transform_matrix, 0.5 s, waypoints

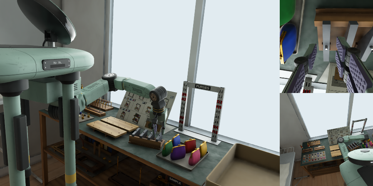R 545 -386 879, 34 2 -94, -6 100 0, 34. Base. Camera -544 -703 1354, 90 37 -23, 39 -92 6
matrix: -0.938 -0.055 0.343 0.545 -0.052 0.998 0.019 -0.386 -0.344 0.000 -0.939 0.879; gripper: 0.034
base: 0.000 0.000 0.000

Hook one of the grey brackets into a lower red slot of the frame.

matrix: -0.937 -0.056 0.344 0.575 -0.052 0.998 0.019 -0.385 -0.344 0.000 -0.939 0.834
